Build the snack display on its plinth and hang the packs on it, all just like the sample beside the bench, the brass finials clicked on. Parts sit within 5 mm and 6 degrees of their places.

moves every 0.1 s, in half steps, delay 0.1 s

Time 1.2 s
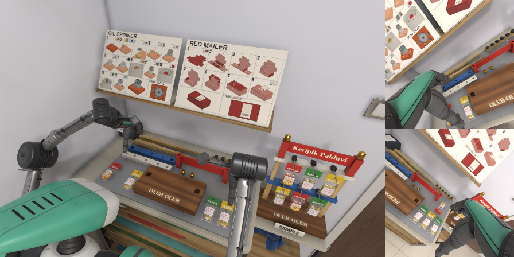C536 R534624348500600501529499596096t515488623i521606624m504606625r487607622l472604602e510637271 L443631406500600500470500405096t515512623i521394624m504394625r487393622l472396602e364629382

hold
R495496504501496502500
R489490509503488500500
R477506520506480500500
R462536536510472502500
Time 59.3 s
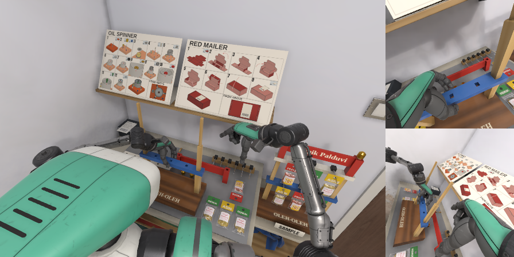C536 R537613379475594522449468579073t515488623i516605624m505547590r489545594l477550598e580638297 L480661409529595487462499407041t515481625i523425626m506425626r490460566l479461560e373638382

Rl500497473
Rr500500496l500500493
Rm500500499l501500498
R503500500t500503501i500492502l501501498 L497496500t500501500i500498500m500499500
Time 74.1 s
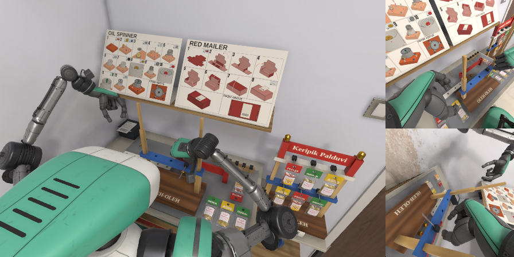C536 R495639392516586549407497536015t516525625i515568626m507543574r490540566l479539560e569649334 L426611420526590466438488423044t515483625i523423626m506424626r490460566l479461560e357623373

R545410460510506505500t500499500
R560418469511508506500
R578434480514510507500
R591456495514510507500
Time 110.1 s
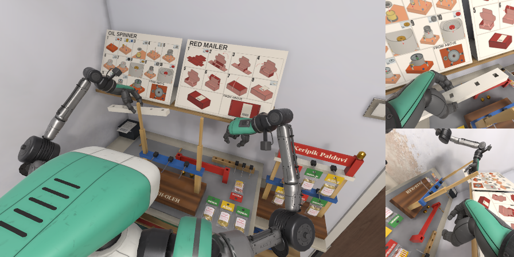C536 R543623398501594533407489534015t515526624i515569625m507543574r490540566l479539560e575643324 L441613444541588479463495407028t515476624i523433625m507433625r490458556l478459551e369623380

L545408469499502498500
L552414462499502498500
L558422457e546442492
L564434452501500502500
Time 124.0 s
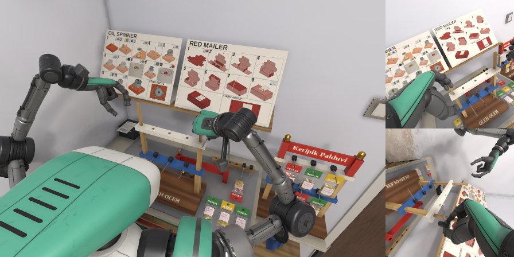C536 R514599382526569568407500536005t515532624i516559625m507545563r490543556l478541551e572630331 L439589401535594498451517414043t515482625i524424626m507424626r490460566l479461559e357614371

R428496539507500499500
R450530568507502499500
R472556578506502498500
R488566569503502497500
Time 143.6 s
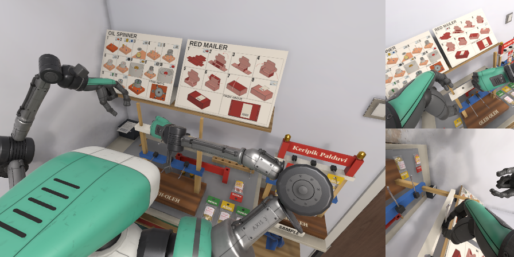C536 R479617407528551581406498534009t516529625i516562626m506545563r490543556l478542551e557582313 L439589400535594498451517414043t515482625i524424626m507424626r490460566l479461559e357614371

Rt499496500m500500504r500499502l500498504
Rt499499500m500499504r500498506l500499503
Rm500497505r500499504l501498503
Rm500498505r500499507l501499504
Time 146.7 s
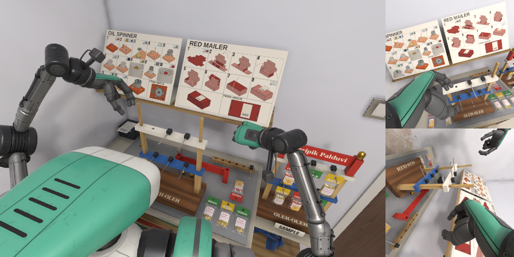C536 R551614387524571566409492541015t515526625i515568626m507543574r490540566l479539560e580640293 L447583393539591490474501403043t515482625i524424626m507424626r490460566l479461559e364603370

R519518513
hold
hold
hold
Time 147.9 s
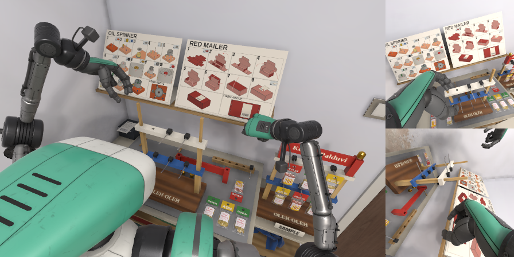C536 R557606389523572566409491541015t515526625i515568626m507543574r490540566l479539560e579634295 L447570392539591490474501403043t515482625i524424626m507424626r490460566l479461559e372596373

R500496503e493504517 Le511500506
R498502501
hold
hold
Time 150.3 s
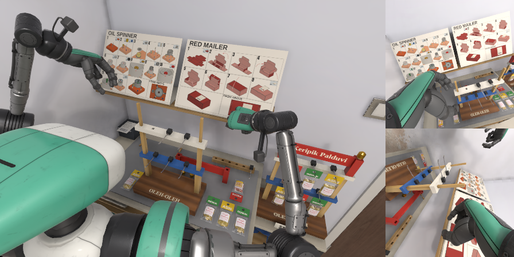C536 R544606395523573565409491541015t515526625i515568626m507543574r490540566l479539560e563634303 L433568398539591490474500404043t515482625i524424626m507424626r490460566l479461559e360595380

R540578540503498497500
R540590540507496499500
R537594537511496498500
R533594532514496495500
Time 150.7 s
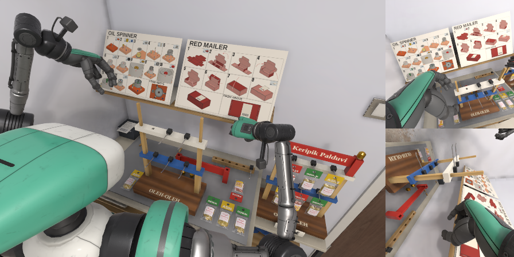C536 R551621403523571567409492540016t515525625i515568626m507543574r490540566l479539560e559645305 L433568398539591490474500403043t515482625i524424626m507424626r490460566l479461559e360595380

R531596529519496494500
R533596529520496493500
R536598532519498491500
R539594535516498491500
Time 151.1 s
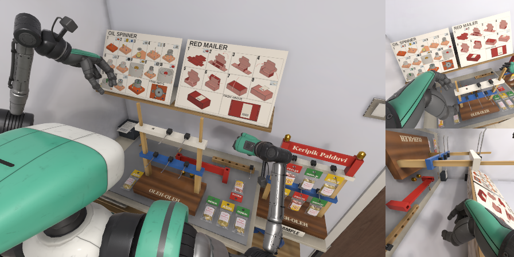C536 R558642411523560576407490536016t515525625i515569626m507543574r490540566l479539560e551661303 L433568398539591490474500403043t515482625i524424626m507424626r490460566l479461559e360595380

R540592537513500491500
R543588540509500492500
R547586544506502492500
R549582547506504492500
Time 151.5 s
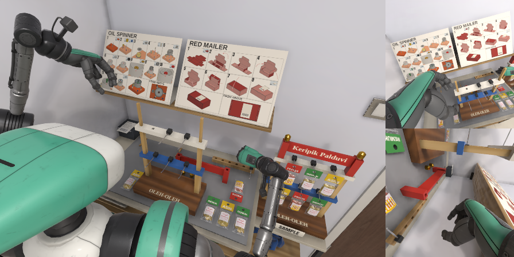C536 R567662419526551582406492534016t515525625i515569626m507543574r490540566l479539560e545668305 L433568398539591490474500403043t515482625i524424626m507424626r490460566l479461559e360595380

R551578549503504492500
R551576549501504492500
R549570547499504493500
R539556538499504496500
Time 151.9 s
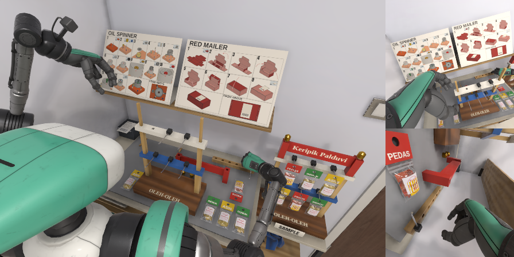C536 R578680430530547583407496536016t515525625i515569626m507543574r490540566l479539560e542668315 L433568398539591490474500403043t515482625i524424626m507424626r490460566l479461559e360595380

R527536527499504496500
R515516514
hold
hold
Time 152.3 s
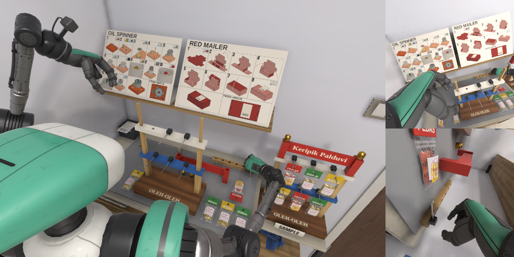C536 R584689436533547582407499538016t515525625i515569626m507543574r490540566l479539560e542665324 L433568398539591490474500403043t515482625i524424626m507424626r490460566l479461559e360595380

hold
hold
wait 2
R501498502
hold
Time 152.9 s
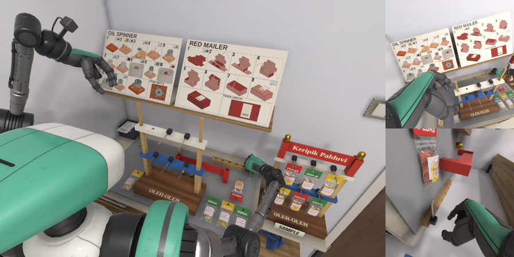C536 R585689436533547582408499538016t515525625i515569626m507543574r490540566l479539560e542665323 L433568398539591490474500403043t515482625i524424626m507424626r490460566l479461559e360595380

hold
hold
R499512498
R499526498500498500500
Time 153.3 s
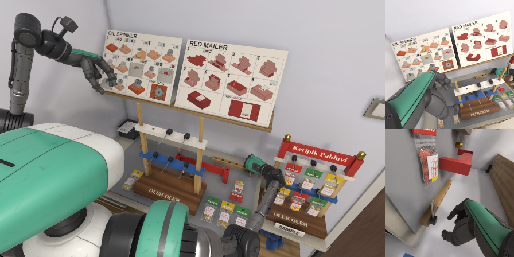C536 R585689436533547582407499538016t515525625i515569626m507543574r490540566l479539560e542665324 L433568398539591490474500403043t515482625i524424626m507424626r490460566l479461559e360595380

R500536500500496500500
R500536500
R500532500
R500522500
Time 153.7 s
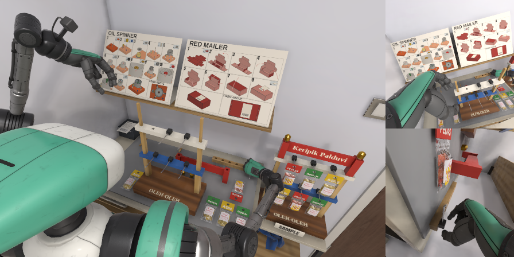C536 R584697436532547582407499536016t515525625i515569626m507543574r490540566l479539560e541665326 L433568398539591490474500403043t515482625i524424626m507424626r490460566l479461559e360595380

R500512500
R499504498
hold
Rt500504500i500495500
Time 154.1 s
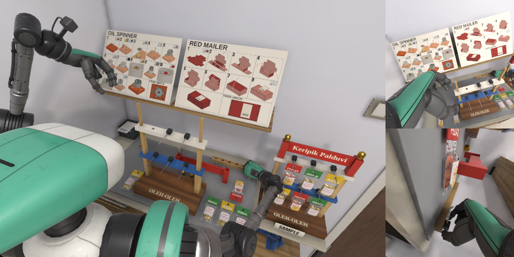C536 R584699436532547582407499536016t515525625i515569626m507543574r490540566l479539560e540666326 L433568398539591490474500403043t515482625i524424626m507424626r490460566l479461559e360595380

Rt500506500i500492500
Rt499506500
Rt500506499i501492499
Rt500505499i501492499
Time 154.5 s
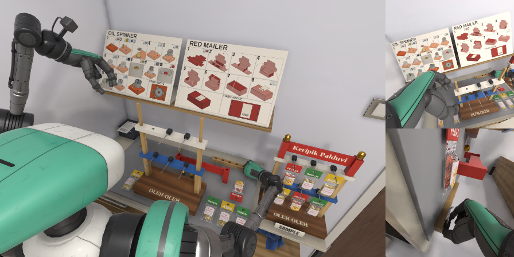C536 R584699436532547582407499536007t515530625i515562626m507543574r490540566l479539560e540666326 L433568398539591490474500403043t515482625i524424626m507424626r490460566l479461559e360595380

Ri501494498
Rt501510497i502488496m500500498r500500498l500501498
Rt502517494i503483493m500500497r500500497l501500497
Rt502518494i503482493m500500497l501501497
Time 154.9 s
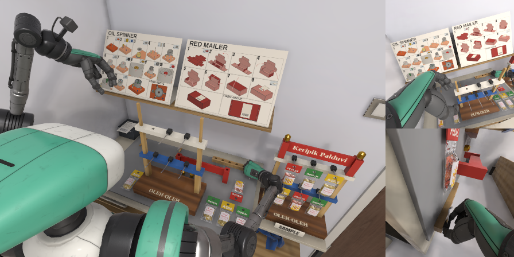C536 R584699436532547582407499536005t515531624i516559626m507543573r490540565l478539558e540666326 L433568398539591490474500403043t515482625i524424626m507424626r490460566l479461559e360595380

Rm500500497r500500497l501501497
Rm500500497r500500497
Rm500500497l500500498
Rm500500497r500500497l500500498
hold
Rm500500497r500501497l500501498
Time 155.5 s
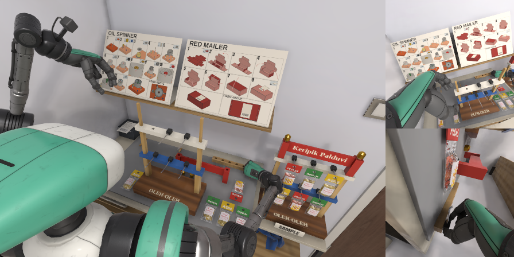C536 R584699436532547582407499536005t515532624i516559626m507544568r490540560l479540554e540666326 L433568398539591490474500403043t515482625i524424626m507424626r490460566l479461559e360595380

hold
Rm500500497r500501498l500501498
R500496500
R500482500
R500468500m500501499r499501499
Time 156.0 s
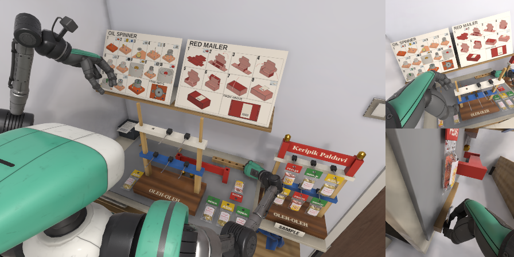C536 R584699436532547582407499536005t515532624i516559626m507544564r490541557l478541551e540666326 L433568398539591490474500404043t515482625i524424626m507424626r490460566l479461559e360595380

R498458494
R495452486
R488440465502500499500
R477428446503500500500
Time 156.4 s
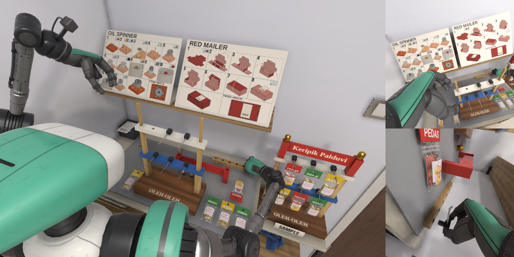C536 R584689434532547582407500536005t515532624i516559626m507545563r490542556l478541551e541666323 L433568398539591490474500404043t515482625i524424626m507424626r490460566l479461559e360595380

R470422436503500500500
R469418431503500500500e512506420
R469418431503502500500
R468418433
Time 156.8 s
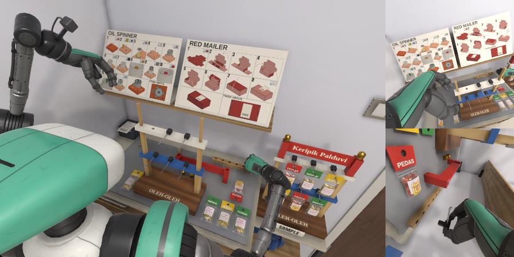C536 R578672420533545583407500537005t515532624i516559626m507545563r490542556l478541551e544669306 L433568398539591490474500404043t515482625i524424626m507424626r490460566l479461559e360595380

R469418434502500499500
R469418434502500499500
R469416437502500499500
R467416438502502499500
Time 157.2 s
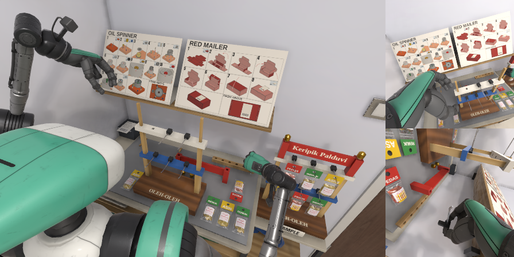C536 R571654405534544583408500538005t515532624i516559626m507545563r490542556l478541551e544669294 L433568398539591490474500404043t515482625i524424626m507424626r490460566l479461559e360595380

R466416440502502499500
R464414441
R464412444500500497500
R461412446500502497500
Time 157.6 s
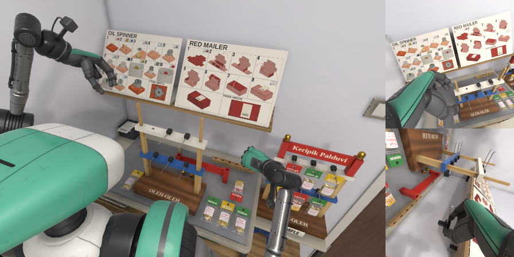C536 R563636392536543583408501539005t515532624i516559626m507545563r490542556l478541551e544667288 L433568398539591490474500404043t515482625i524424626m507424626r490460566l479461559e360595380

R458412449500502497500
R455412452
R450410458499500498500
R447412464497502497500
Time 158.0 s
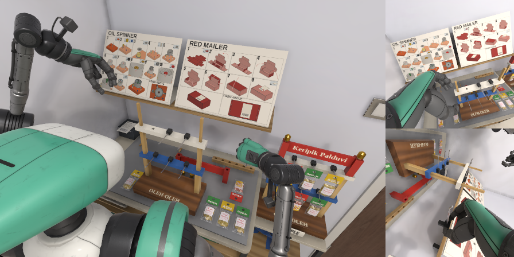C536 R553617381538542582409503540005t515532624i516559626m507545563r490542556l478541551e549663288 L433568398539591490474500404043t515482625i524424626m507424626r490460566l479461559e360595380

R442414471499502496500
R433416479
R425422491499500498500
R418430500497500497500
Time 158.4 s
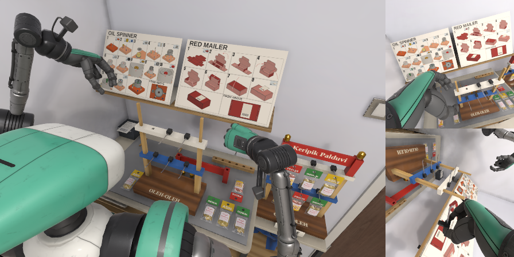C536 R540599376540542582409506541005t515532624i516559626m507545563r490542556l478541551e558649292 L433568398539591490474500403043t515482625i524424626m507424626r490460566l479461559e360595380

R411442514497500497500
R406454526497500500500
R404470539
R403486545
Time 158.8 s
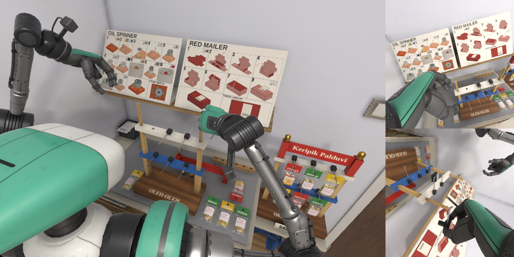C536 R520587379541544580410508542005t515532624i516559626m507545563r490542556l478541551e564624294 L433568398539591490474500403043t515482625i524424626m507424626r490460566l479461559e360595380

R406500550500498503500
R407508555500496503500e482394519
R408518556501496504500
R408526556501496504500
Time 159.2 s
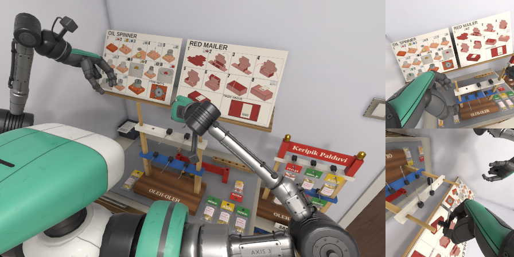C536 R500587391540545580409508541005t515532624i516559626m507545563r490542556l478541551e562598295 L433568398539591490474500404043t515482625i524424626m507424626r490460566l479461559e360595380

R411532556501496504500
R414538557501496507500
R417544554501496507500
R420550551502496506500e450446565
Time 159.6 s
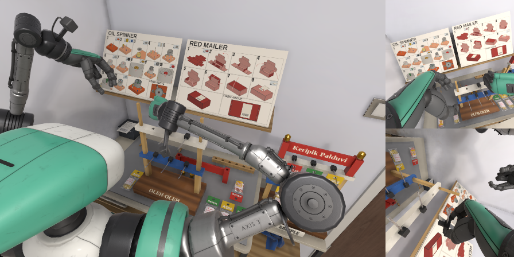C536 R480595403537547580408505540005t515532624i516559626m507545563r490542556l478541551e553578304 L433568398539591490474500403043t515482625i524424626m507424626r490460566l479461559e360595380

R423556549504496507500e451462572
R429560543504496507500e453474573
R450554531e468490560
R472542517503498503500
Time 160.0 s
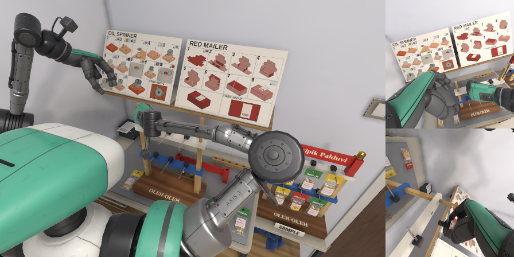C536 R464607413534547581408501538005t515532624i516559626m507545563r490542556l478541551e541568319 L433568398539591490474500403043t515482625i524424626m507424626r490460566l479461559e360595380

R490522506
hold
hold
hold
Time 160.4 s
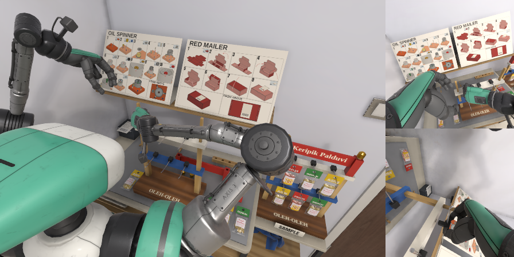C536 R462611414533547582407499538005t515532624i516559626m507545563r490542556l478541551e539568325 L433568398539591490474500404043t515482625i524424626m507424626r490460566l479461559e360595380

R497500503498498501500
R497502505
R500504503
R500508500500498500500
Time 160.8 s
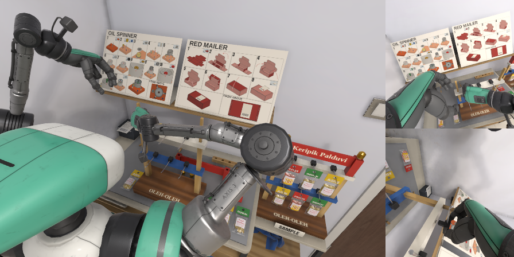C536 R461611415532548582407499537005t515532624i516559626m507545563r490542556l478541551e539568325 L433568398539591490474500403043t515482625i524424626m507424626r490460566l479461559e360595380

R499508498
R500508500
R500508500
R500508500
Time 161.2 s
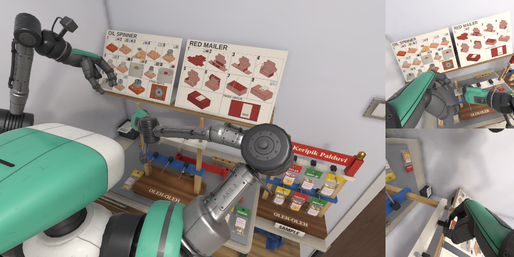C536 R461613415532548582407499536005t515532624i516559626m507545563r490542556l478541551e539569326 L433568398539591490474500403043t515482625i524424626m507424626r490460566l479461559e360595380

hold
hold
hold
R500508497
R500514497499502498500
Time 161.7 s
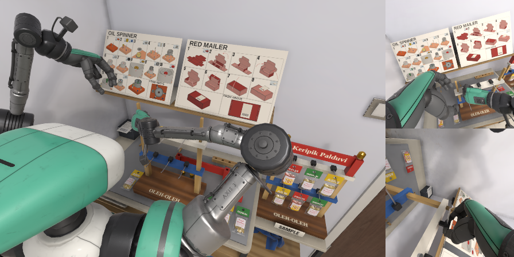C536 R461614415532548582407499536005t515532624i516559626m507545563r490542556l478541551e539569326 L433568398539591490474500403043t515482625i524424626m507424626r490460566l479461559e360595380

R500516500
R500514500e505514514
R500510500
hold
